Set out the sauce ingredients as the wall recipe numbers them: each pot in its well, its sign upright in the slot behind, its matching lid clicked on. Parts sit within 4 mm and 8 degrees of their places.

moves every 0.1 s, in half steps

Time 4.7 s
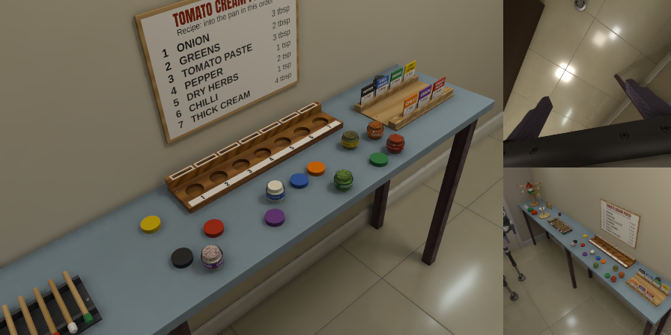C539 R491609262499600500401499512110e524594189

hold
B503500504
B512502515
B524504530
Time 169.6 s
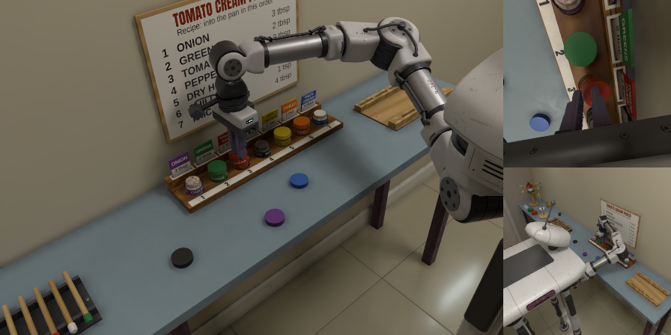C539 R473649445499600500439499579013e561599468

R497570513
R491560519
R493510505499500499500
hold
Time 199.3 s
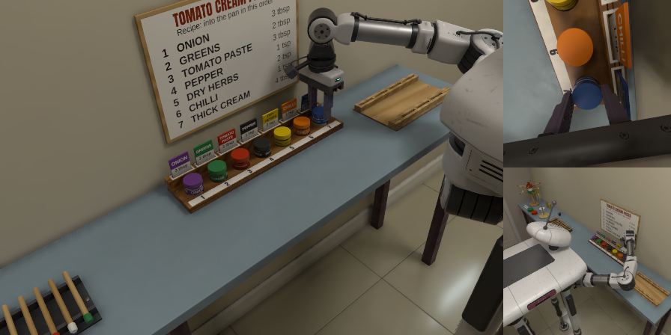C539 R525651488500600500439500579041e613609469

hold
hold
hold
R500506500
R499512502500500500510
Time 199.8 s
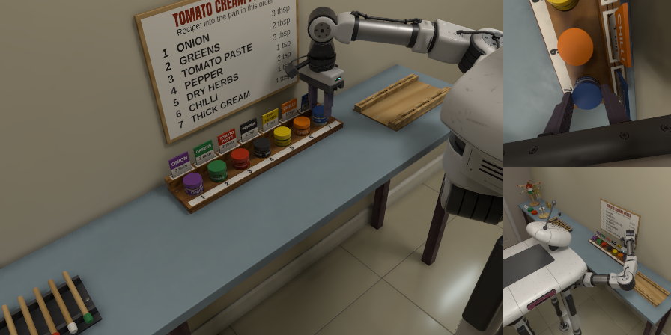C539 R526651488500600500439500579041e613608468

R499510502500500500508
hold
R501500498
hold
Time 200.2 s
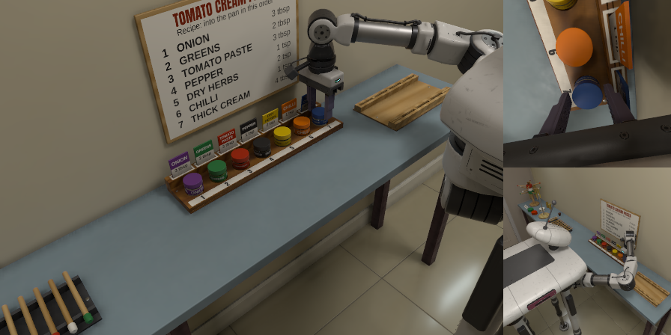C539 R525652488500600500439500579049e613609469

hold
R500498500
R500488500
R501474498
R515460483
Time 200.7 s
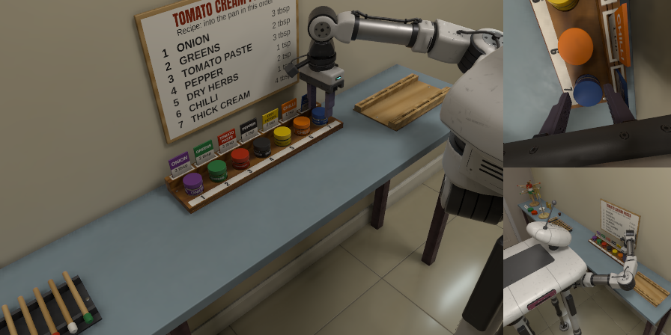C539 R526650488500600500439500579049e613608468

R528452466
R543450445
R552450432e555472465
R556456427
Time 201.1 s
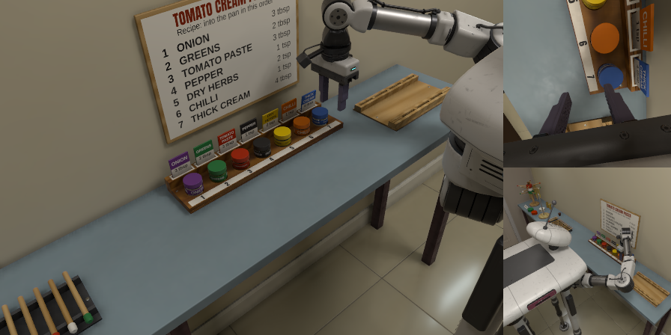C539 R534639478499600500439500579049e621603463

R554464433
R538482451
R524498470
R510504485
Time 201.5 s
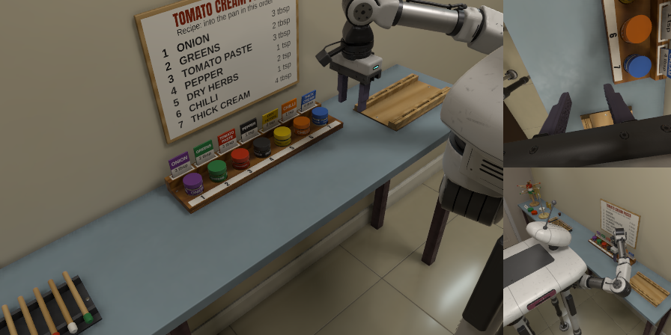C539 R542634467499600500439500579049e629602458

hold
hold
hold
hold
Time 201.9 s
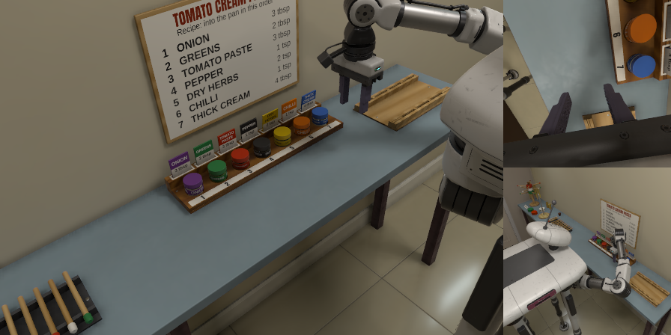C539 R542635466500600499439500579049e630602458

hold
hold
hold
hold
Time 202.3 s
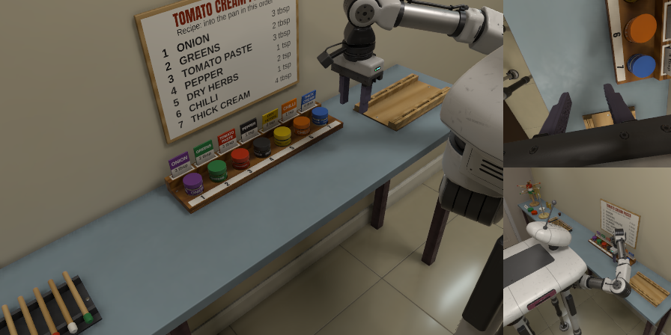C539 R542635466500600499439500579049e630602458

done
